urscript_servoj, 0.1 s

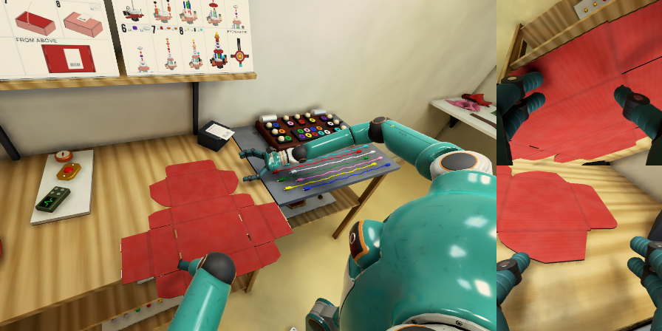R joints 70 65 -85 84 61 14 93, 631 -191 45, 67 64 -37, 74 -64 23, 100, tips 0 -59 145, 12 58 147, -12 58 147. L joints 58 75 -62 127 51 -58 -75, 442 216 33, 37 -21 -90, 81 56 21, 70, tips 0 44 145, 12 -43 147, -12 -43 147. Torso joints 445. Base. Camera 237 421 701, 39 -64 -66, -76 -63 15
servoj([1.2225, 1.1295, -1.4855, 1.4731, 1.0687, 0.2471, 1.6203]) # right
rq_move(53) # right
set_thumb([0.000, -0.059, 0.145]) # right
set_index([0.012, 0.058, 0.147]) # right
set_middle([-0.012, 0.058, 0.147]) # right
servoj([1.0147, 1.3165, -1.0832, 2.2103, 0.8904, -1.0053, -1.3006]) # left
rq_move(114) # left
set_thumb([0.000, 0.044, 0.145]) # left
set_index([0.012, -0.043, 0.147]) # left
set_middle([-0.012, -0.043, 0.147]) # left
set_torso([0.445])
set_base([0.000, 0.000, 0.0000])

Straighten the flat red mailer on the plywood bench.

servoj([1.2243, 1.1253, -1.4927, 1.4669, 1.0709, 0.2502, 1.6211]) # right
rq_move(51) # right
set_thumb([0.000, -0.060, 0.145]) # right
servoj([0.9896, 1.2974, -1.0959, 2.1927, 0.8514, -0.9883, -1.2955]) # left
rq_move(113) # left
set_index([0.012, -0.044, 0.147]) # left
set_base([0.000, 0.000, -0.0002])
